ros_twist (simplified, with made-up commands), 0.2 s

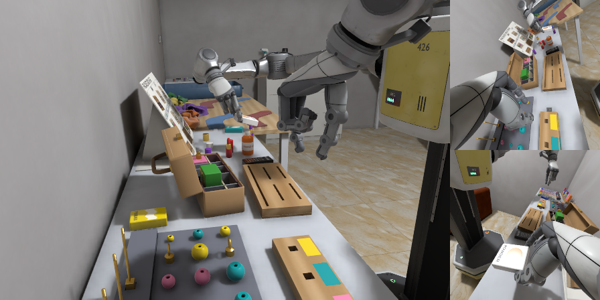R 500 -333 124, -39 0 -92, 2 100 -1, 36, tips 13 14 134, 16 85 135, 7 48 68, -11 46 60. L 503 287 204, 0 0 -100, -50 87 0, 13, tips 15 -30 134, 16 -71 136, 7 -47 79, -11 -43 71. Base. Camera 698 730 354, -13 -94 -31, -99 15 -3

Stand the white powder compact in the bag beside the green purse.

right_twist: {linear: {x: 0.051, y: 0.208, z: 0.119}, angular: {x: 0.06, y: -0.70, z: 0.01}}
right_gripper: {position: 0.021}
right_thumb: {thumb_x: 0.000, thumb_y: 0.000, thumb_z: 0.000}
right_index: {index_x: 0.000, index_y: 0.000, index_z: 0.000}
right_middle: {middle_x: 0.000, middle_y: 0.000, middle_z: 0.000}
right_ring: {ring_x: 0.000, ring_y: 0.000, ring_z: 0.000}
left_twist: {linear: {x: 0.000, y: 0.000, z: 0.000}, angular: {x: 0.00, y: 0.00, z: 0.00}}
left_gripper: {position: 0.013}
left_thumb: {thumb_x: 0.000, thumb_y: 0.000, thumb_z: 0.000}
left_index: {index_x: 0.000, index_y: 0.000, index_z: 0.000}
left_middle: {middle_x: 0.000, middle_y: 0.000, middle_z: 0.000}
left_ring: {ring_x: 0.000, ring_y: 0.000, ring_z: 0.000}
cmd_vel: {linear: {x: 0.000, y: 0.000}, angular: {z: 0.00}}
